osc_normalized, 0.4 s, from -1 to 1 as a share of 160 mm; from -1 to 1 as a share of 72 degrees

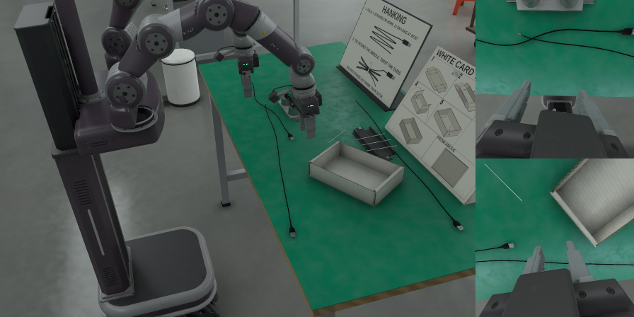R 550 -254 105, 10 -1 -99, 0 -100 1, 40. L 444 50 125, 1 0 -100, -17 -99 -1, 80. Base. Camera 104 -1379 838, 16 81 -56, 97 -24 -7

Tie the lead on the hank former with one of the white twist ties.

[0.012, 0.002, -0.007, 0.000, 0.000, 0.000, 0.15, 0.013, 0.002, -0.006, 0.000, 0.001, 0.000, -0.71, 0.470, 0.057, 0.002]
